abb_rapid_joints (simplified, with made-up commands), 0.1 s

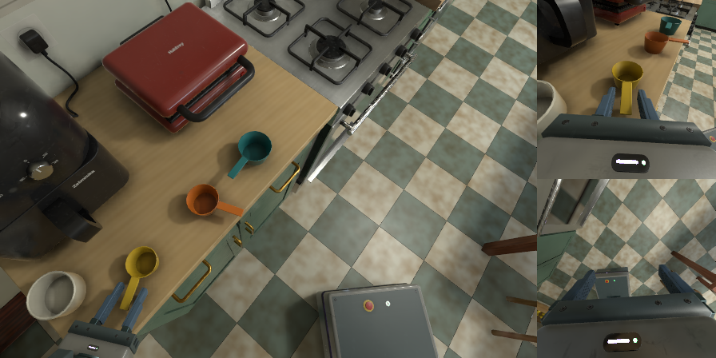R joints 48 0 67 0 -115 0, 725 -239 174, 0 0 -100, 0 -100 0, 110. L joints -29 65 44 -6 61 -120, 330 805 31, 85 -27 -45, -30 -95 0, 38. Torso joints 916. Camera 325 568 636, 36 -9 -93, -9 -99 7
T_ROB_R: MoveAbsJ [48.1,0.1,67.5,0.1,-115.5,-0.1], v10, fine, tool0;
T_ROB_R: g_MoveTo 110.0;
T_ROB_L: MoveAbsJ [-28.9,64.7,43.5,-6.1,61.2,-120.1], v10, fine, tool0;
T_ROB_L: g_MoveTo 38.1;
Set_torso [916.0];

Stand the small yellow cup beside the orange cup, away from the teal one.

T_ROB_L: MoveAbsJ [-29.0,64.7,43.4,-6.0,61.3,-120.2], v10, fine, tool0;
